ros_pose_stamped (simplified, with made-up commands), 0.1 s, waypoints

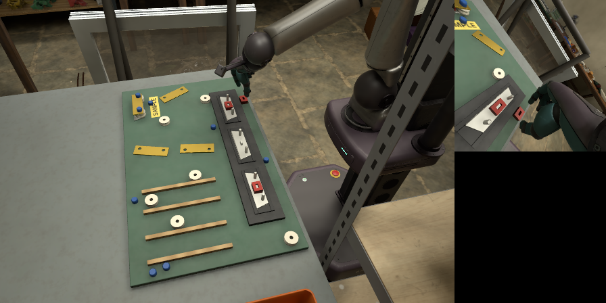R 413 -148 76, -17 -4 -99, 22 -98 0, 24, tips 15 20 125, 16 74 125, 6 44 74, -10 41 66, -21 39 60. Base. Camera 655 669 737, -15 -65 -75, -97 23 1
pose: {position: {x: 0.4134, y: -0.1476, z: 0.0757}, orientation: {x: 0.990, y: 0.108, z: -0.086, w: 0.010}}
gripper: {position: 0.0240}
thumb: {thumb_x: 0.0151, thumb_y: 0.0200, thumb_z: 0.1245}
index: {index_x: 0.0155, index_y: 0.0744, index_z: 0.1253}
middle: {middle_x: 0.0065, middle_y: 0.0437, middle_z: 0.0738}
ring: {ring_x: -0.0098, ring_y: 0.0405, ring_z: 0.0658}
little: {little_x: -0.0210, little_y: 0.0389, little_z: 0.0601}
base: {forward: 0.0000, left: 0.0000, turn_left: 0.000}

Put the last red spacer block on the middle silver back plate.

pose: {position: {x: 0.4060, y: -0.1510, z: 0.0468}, orientation: {x: 0.995, y: 0.003, z: -0.103, w: 0.000}}
gripper: {position: 0.0237}
thumb: {thumb_x: 0.0152, thumb_y: 0.0202, thumb_z: 0.1245}
index: {index_x: 0.0155, index_y: 0.0749, index_z: 0.1254}
middle: {middle_x: 0.0065, middle_y: 0.0433, middle_z: 0.0733}
ring: {ring_x: -0.0098, ring_y: 0.0406, ring_z: 0.0658}
little: {little_x: -0.0207, little_y: 0.0388, little_z: 0.0601}
base: {forward: 0.0004, left: -0.0007, turn_left: 0.000}
